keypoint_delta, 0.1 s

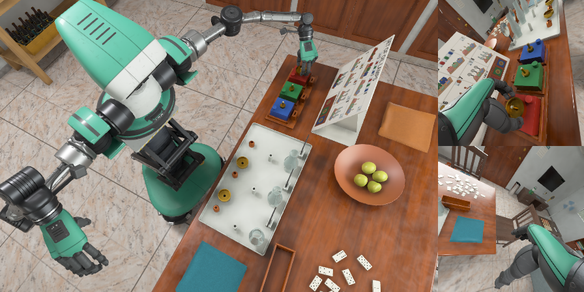R -378 657 97, 0 100 0, 53 0 -85, 96, tips 15 -12 123, 21 106 124, 4 106 125, -13 107 122, -28 104 102. L 300 995 933, -1 100 1, -18 -1 98, 50, tips 19 -13 125, 25 -76 125, 6 -79 125, -10 -43 56, -22 -42 51. Base. Camera 1092, -9 88 47, 99 10 0

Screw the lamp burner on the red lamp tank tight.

R499500500t500500500i500500500r500500500 L488484483496501503505501495t499503500i500496500m500496500r500500500l501501500 B500500500
